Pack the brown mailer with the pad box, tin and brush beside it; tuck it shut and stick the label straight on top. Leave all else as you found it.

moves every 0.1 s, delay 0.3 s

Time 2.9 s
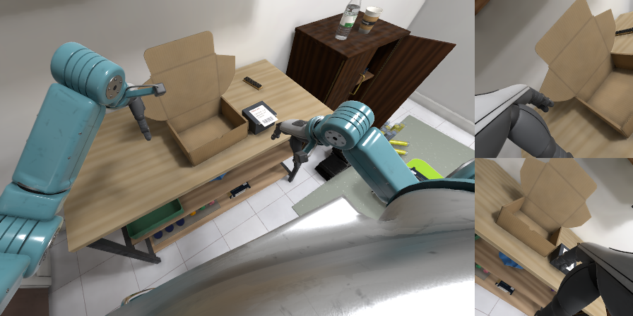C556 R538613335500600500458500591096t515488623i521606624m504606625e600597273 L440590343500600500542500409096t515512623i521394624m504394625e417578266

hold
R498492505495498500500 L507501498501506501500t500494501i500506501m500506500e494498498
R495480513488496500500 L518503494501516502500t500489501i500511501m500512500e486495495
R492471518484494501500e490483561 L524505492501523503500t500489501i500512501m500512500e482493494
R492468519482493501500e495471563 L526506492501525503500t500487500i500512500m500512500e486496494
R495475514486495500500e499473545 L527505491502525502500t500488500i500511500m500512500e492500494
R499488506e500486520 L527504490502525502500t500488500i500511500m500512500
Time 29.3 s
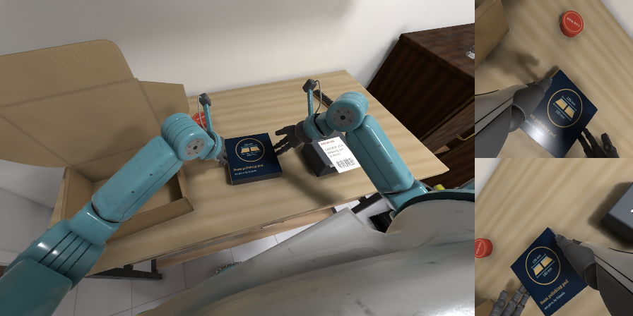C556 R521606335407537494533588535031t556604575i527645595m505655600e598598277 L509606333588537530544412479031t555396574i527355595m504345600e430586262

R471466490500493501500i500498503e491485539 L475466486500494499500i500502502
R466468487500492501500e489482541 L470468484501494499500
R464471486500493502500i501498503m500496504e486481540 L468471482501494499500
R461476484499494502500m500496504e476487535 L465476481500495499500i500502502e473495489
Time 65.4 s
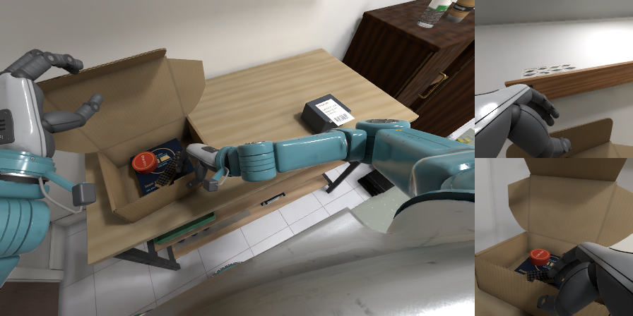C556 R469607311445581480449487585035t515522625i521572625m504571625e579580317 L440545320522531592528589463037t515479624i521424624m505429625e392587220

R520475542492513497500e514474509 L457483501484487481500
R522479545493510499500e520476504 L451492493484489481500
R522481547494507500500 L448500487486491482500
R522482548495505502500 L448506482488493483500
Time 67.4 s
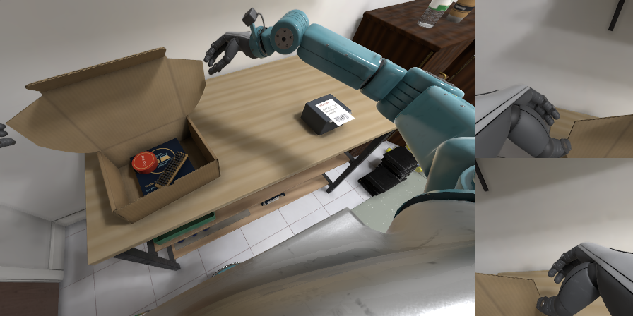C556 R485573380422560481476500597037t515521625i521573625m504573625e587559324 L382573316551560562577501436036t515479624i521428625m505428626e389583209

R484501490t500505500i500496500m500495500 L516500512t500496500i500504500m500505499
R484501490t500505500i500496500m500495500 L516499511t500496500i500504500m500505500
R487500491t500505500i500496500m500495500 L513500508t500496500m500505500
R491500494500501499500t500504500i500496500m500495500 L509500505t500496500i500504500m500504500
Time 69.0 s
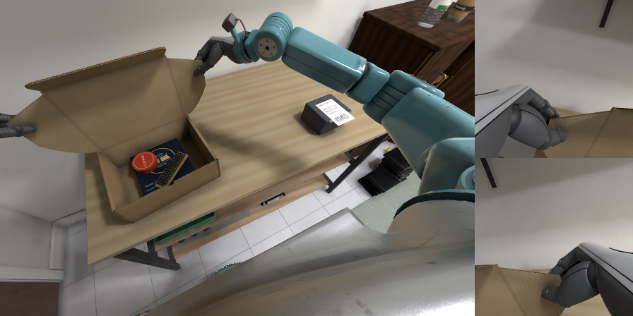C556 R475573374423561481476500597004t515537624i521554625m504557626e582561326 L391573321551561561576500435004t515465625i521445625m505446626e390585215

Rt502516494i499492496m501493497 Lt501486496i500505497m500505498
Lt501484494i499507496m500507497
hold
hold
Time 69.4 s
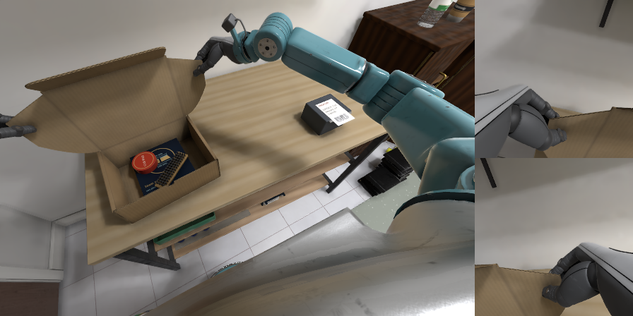C556 R475573374423561481476500597000t515539624i521553624m504556626e582561326 L391573321551561561576500435001t515463624i521448625m505445625e390585215

Li500507497m500507497
R501500499499501500500 L501500499500499500500
R502500491500507498500 L507501494498493501500
R504500483500514496500 L513501489497486502500
R503500478500517496500 L518501488496482502500
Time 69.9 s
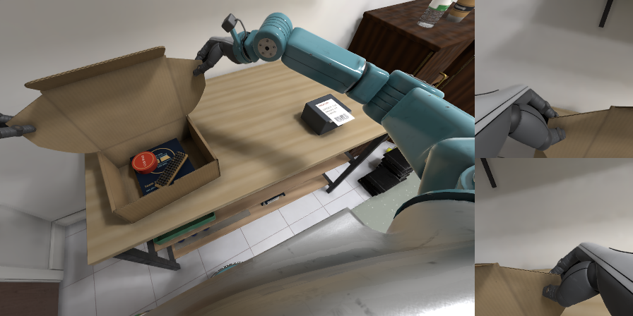C556 R475573374423561481476500597000t515540624i521552625m504556626e581561326 L391573322551561561576500435000t515461624i521449624m504446625e390585215

R500500477500518496500 L520501489497482501500
R497500476500518497500 L523501492497482501500
R495501474500517498500m500492496e481508502 L524501493498482501500t503488496m501508496
R493501474500517499500e475509503 L524501494499482500500
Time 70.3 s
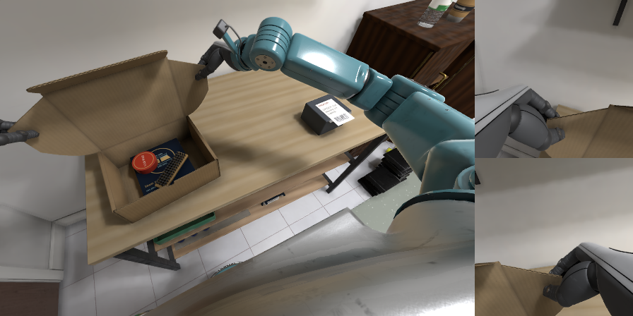C556 R477573368424565497497501600000t514541623i521553625m504556626e583563325 L395573317536565567588500453000t514461623i521449624m504445625e393588215

R492502476500518500500e469510503 L524502496499482500500
R491502477500518501500 L525503498500482500500
R490503477501518502500m500495498 L525503499502483499500
R488504476501517503500 L525504500503483499500i499510496m500504498
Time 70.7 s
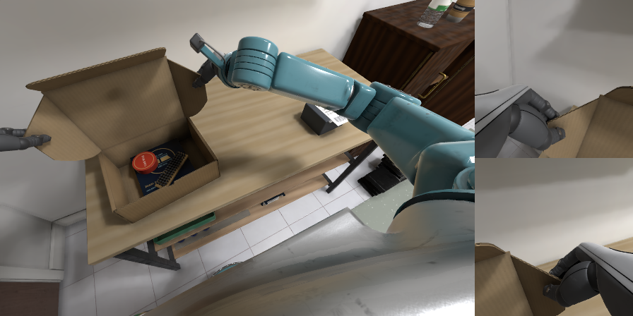C556 R476574360428567517523500597000t515541623i521554625m504554625e576567326 L403573314516566573598500478000t515461623i521448625m504447624e398592223

R488506476502516503500 L525506500504484500500e533512523
R491509476503514504500 L525510498505486501500e535516512
R495513475503511506500t500514495i500491496m501498499 L524514494506488501500i499508497m500503499e533517499
R500517476504508506500 L521518490507492501500e529519484
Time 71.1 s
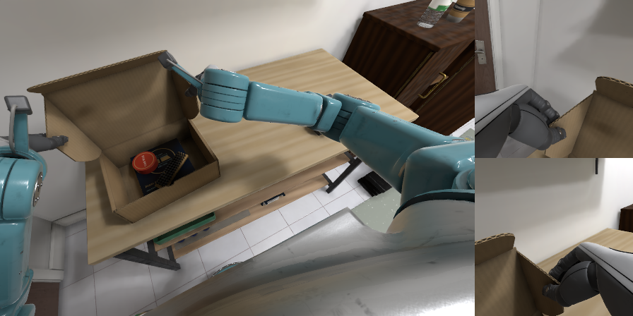C556 R473574351432564537548500588000t516540624i521555625m504553625e561572325 L412574313497563577600500504000t516461624i521447625m504449624e408595234

R504521478504504506500 L518521488508496501500e526521472
R506524479504501506500e509524483 L515525486507499501500e523520463
R506526482504500506500e515528479 L512527486507500501500e520516457
R506528484504499506500t499513495e517528476 L510528488507501501500e518512455
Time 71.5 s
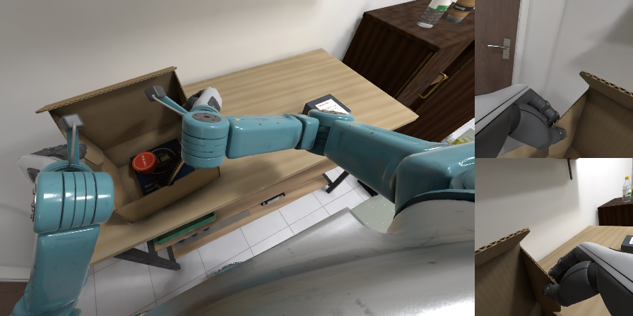C556 R473579343435555552562499579000t517540624i522556625m505553625e551578322 L420579310483554582598500520000t517462624i521446625m504449624e421602234

R505529486504498506500e519526475 L509529489506501501500t499487495e515509456
R504530488503498505500e519523475 L508530491506501501500e508504461
R503531490503498504500e518521474 L507531493506501501500e501500467
R502532491503498504500e517519474 L506532495505502501500e497498473
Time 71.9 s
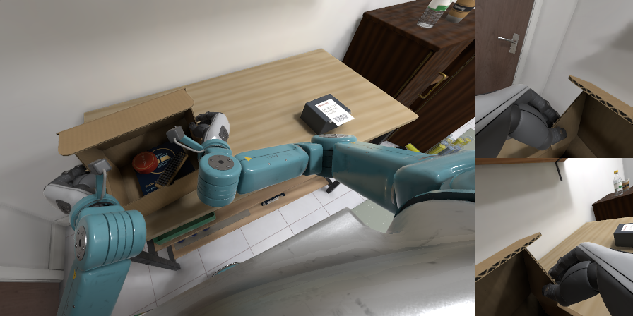C556 R477589336431544557563500578000t517540624i522556625m505553625e556589314 L424589304481544588598500522000t517461624i521446625m504449624e430609217

R502531493502498503500e515515476 L505530496504502501500e496498479
R500520495501498502500e509509485 L504520498
hold
hold
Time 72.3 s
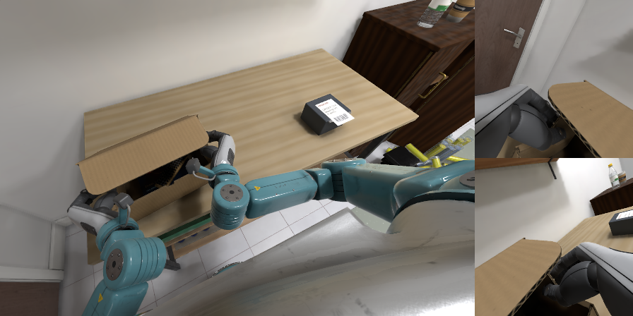C556 R479600332427536559563499578000t516540624i522556625m505554625e564598303 L427600300480535591598500521000t516461624i521446625m504449625e431610203

R498502499
Rt499510497i499492498m500497499 Lt499490497i499507497m500502499
R498499499498499499500t500503499i499497499m500499500 L500499501t500497499i500503499m500501499
R498495499498499498500t500499500i500501500m500501500e498503495 L500495502t500501500i500499500m500499500
R498493499t500499500m500501500e499504493 L500493502498502499500t500501500i500499500m500499500
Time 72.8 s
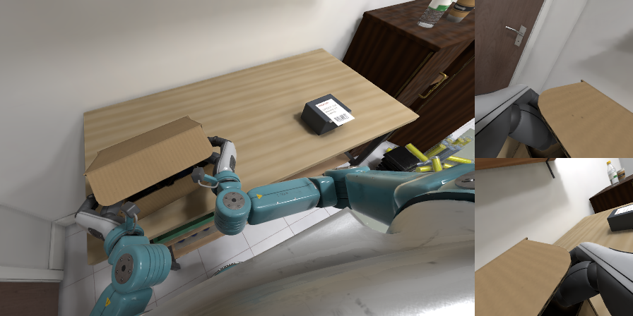C556 R479603331427534559563500578000t516540624i522556625m505554625e567600299 L427603299480534592598500521000t516461624i521446625m504449625e431610200

R499493499t500498500i500502500m500502500e500503494 L500493501t500502500i500498500m500498500
R499494500t500498500i500502500m500502500e500503495 L500494501t500502500i500498500m500497500
R500495499t500494500i500505500m500507500e501503494 L500495500499501500500t500506500i500494500m500492500
R502495496500498500500t500488500i500511499m500512499e504503493 L502494497500502500500t500511500i500487499m500485500
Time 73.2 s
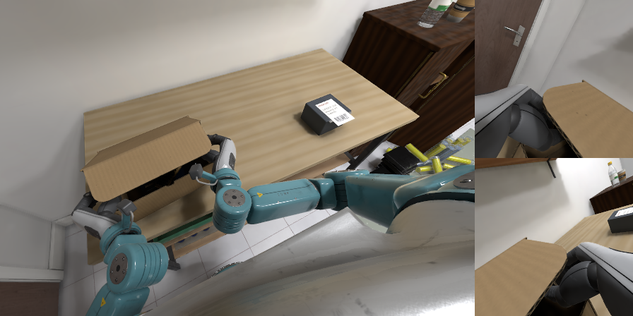C556 R479601331427536558562500578003t516539624i522559626m505555626e566601297 L427601299481535592598500520003t516463624i521444625m504447625e431610200

R506494492500497499500t499484500i500518499m500519499e508504492 L503494493500502500500t499516500i500481499m500480500
R512494489501496499500t499481500i499523498m500522498e516504488 L505495486500503501500t499519500i500476498m501476499
R518496487502495498500t499481500i498522498m500522498e526502486 L503496479500504502500t499519500i500481500m501480500
R524498493506492496500t500486500i499509500m500512500 L493498475500506504500t500519500i500485500m500484500
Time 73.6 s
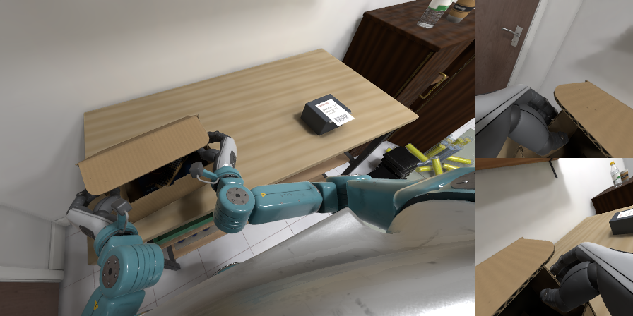C556 R480598330426536557561500579021t516531624i522567625m505565625e567602295 L428598299483536592598500518021t516471624i521434625m504436625e430610200

R527499504509490493500i500500501m500504501 L480500476500508507500t500519500i500487501m500485501
R526496518511488490500m500499502 L466502485498510509500e446466468
R523490527512487489500m500498501 L456503496496511509500t500507500e439457479
R517482532512487490500 L455502511493512507500e442456493
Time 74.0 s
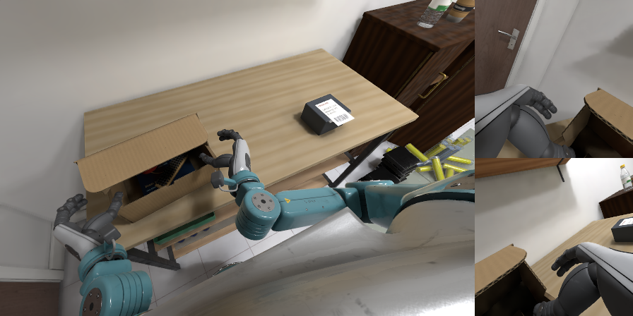C556 R488597326423537551553492585063t515511624i521589624m504587624e577602291 L426597290488536593599504511067t515493624i521411625m504412625e425607192

R510475534510487491500 L459501522491513504500e450459506
R503469534508488492500 L465499530489514501500
R497466531507489492500 L470499533488514499500
R491463528505489493500 L475499533488514498500
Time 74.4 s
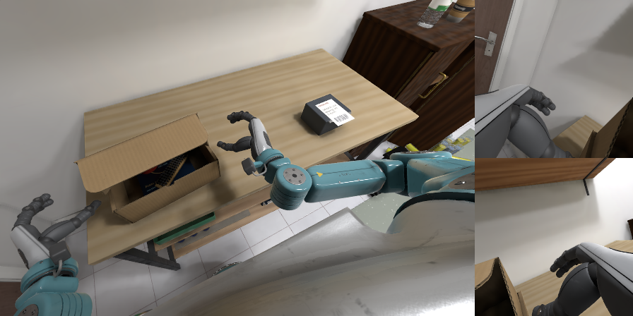C556 R496592337419541543533471590062t515508624i521585625m504586625e597586300 L410598291501541591598516492085t515503624i521403625m504403625e401590182

R487461524503489494500e499469521 L479501532488515497500
R482460520502490494500 L482502531489516496500
R478461516501490493500 L485504528490517496500
R473462509499490493500 L489506524491517497500
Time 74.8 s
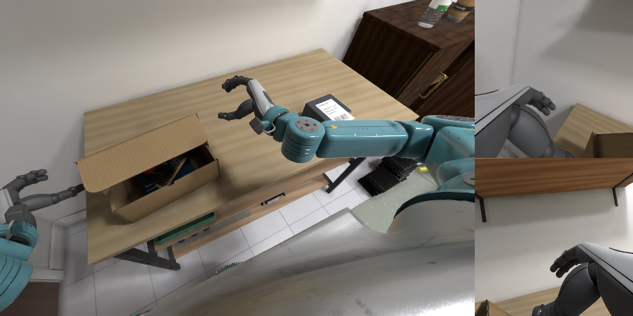C556 R495579349418546534516461591062t515508624i521585625m504586625e603571308 L399598302517554582595512472085t515503624i521403625m504403625e387577189

R469464502498490493500 L492507521492517497500
R465468494497489493500e469478525 L495508518494517497500
R462473487495489493500e464478524 L497508514496516497500
R461478480495490492500e460480521 L499508511497514497500
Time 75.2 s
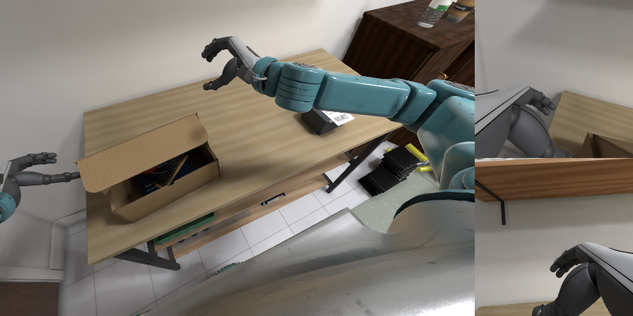C556 R484560355419555521496459591062t515508624i521585625m504586625e597560318 L393600315540565565585501447085t515503624i521403625m504403625e380568198

R460484474495491492500e456483518 L500508509498513497500
R461490469494491492500e455484515 L502508507499513498500
R461495466494491491500e454486512 L503508505500512498500
R462499464494492491500e452487508 L504507504500511498500
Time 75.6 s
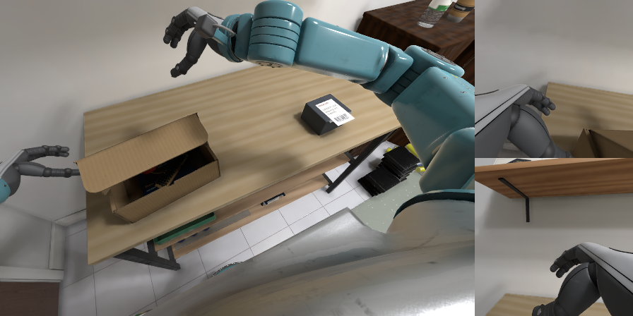C556 R468550348423564505478467592062t515508624i521585625m504586625e582552328 L393604320556566550570494429085t515503624i521403625m504403625e377564205

R462502462494492491500e452488504 L505508504501511498500
R463505462494492491500e452489500 L506508504502512499500
R463508462495492491500e452490496 L508509504502513499500
R463510461495493491500e451491493 L510510504503514498500
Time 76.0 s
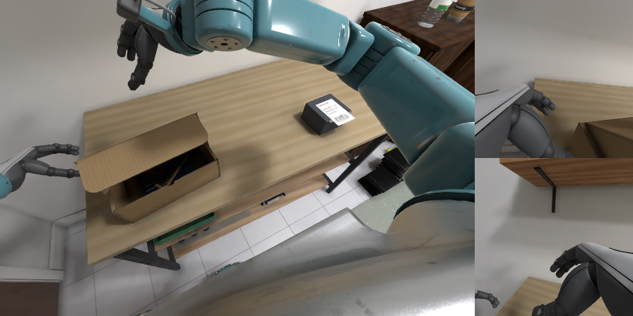C556 R452548333433573490463479590062t515508624i521585625m504586625e562545334 L394607322566564539557492418085t515503624i521403625m504403625e377562210

R465510464495493491500e455487491 L513512504504516498500
R478507477497495494500e473489493 L516514505506518498500
R492502492 L517513506507518498500
L513508504505512499500
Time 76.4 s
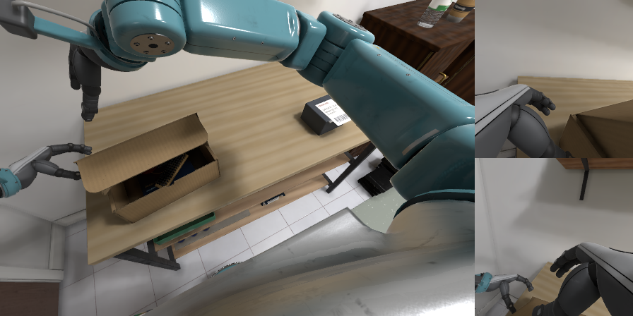C556 R436552316446580476451492587062t515508624i521585625m504586625e541541333 L398611323574561528540494408085t515503624i521403625m504403625e380568216

hold
hold
R500500500
R502502499501500500500
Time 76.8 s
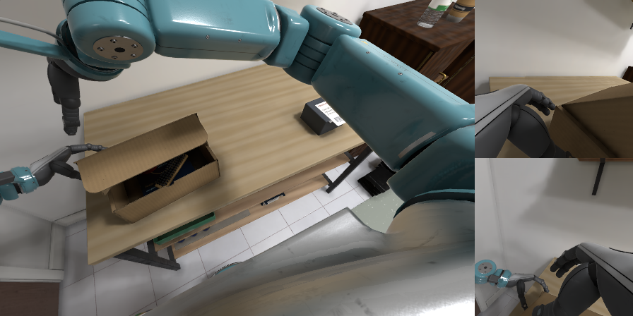C556 R432554312449582473448495585062t515508624i521585625m504586625e534538331 L404615325580557516520500402085t515503624i521403625m504403625e385576224

R507514490505500503500 L503501498
R513526480510500506500 L506501495
R516531476512500508500 L507501494
R515531477512499508500 L505500495499499500500
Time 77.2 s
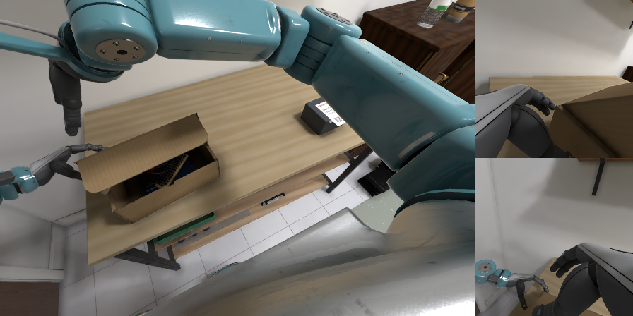C556 R433555311449582475448494585062t515508624i521585625m504586625e535538331 L404615325580557517520500402085t515503624i521403625m504403625e386576224

R511528482511499507500e504522498 L503501497
R508524488510500506500e503518498 L501500498
R505520493511500507500e503518497 L500500499
R502517496512500508500e502518496
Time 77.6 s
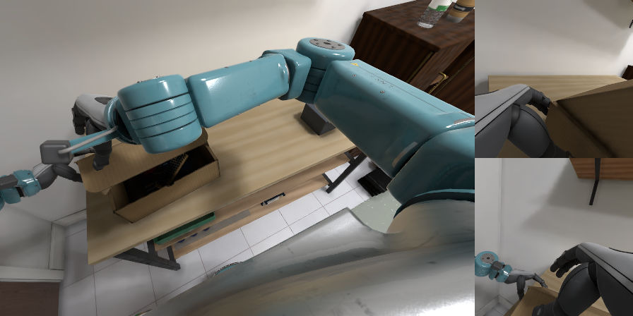C556 R439567302440579488449474582062t515508624i521585625m504586625e538548331 L406615322580558517521499402085t515503624i521403625m504403625e385576221

R501516498513500508500e502518495
R500517499512500507500t499499500e502518495
R499518501510500506500e503516495
R497520505507500504500t499498500e504514496
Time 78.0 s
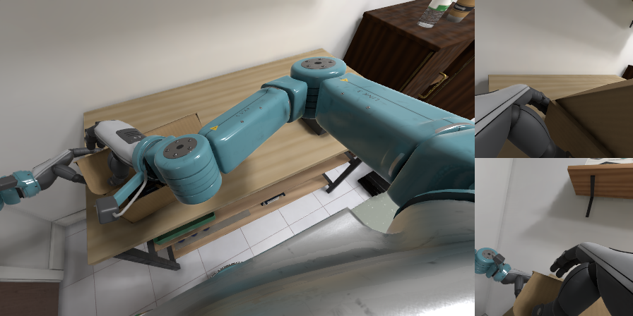C556 R440575300432573501453455576061t516509624i521585625m504586625e539556330 L407615322580558517521499402085t515503624i521403625m504403625e384576221

R495521509504500502500t499499500e504511497 L500500499
R493520511502500501500m499499500e503509498
R493517511502500501500e502507497 L500500499
R494515510502500501500e502506497
